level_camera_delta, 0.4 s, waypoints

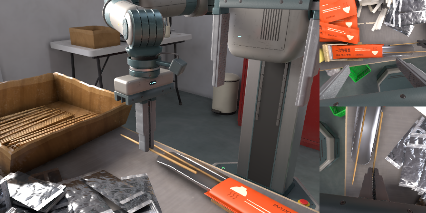R -31 321 592, 0 100 0, -72 0 -70, 3. L 153 137 441, 0 100 0, -74 0 68, 128. Camera 366, 0 36 93, 100 0 0

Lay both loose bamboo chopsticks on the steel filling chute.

R544506498500508499497 L500500500500500500500
